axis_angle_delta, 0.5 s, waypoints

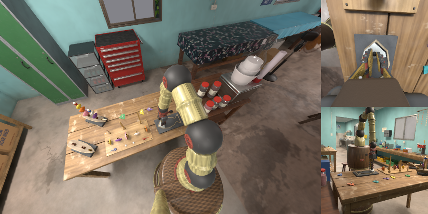R 482 53 64, 0 0 -100, 98 22 0, 12. Base. Camera 47 176 1025, 54 -13 -83, -23 -97 0

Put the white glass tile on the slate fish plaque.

position: 0.1 -0.1 -0.1; rotation: -0.13 0.93 -0.34 0.1; gripper: 0.0
base: 0.0 0.0 0.0
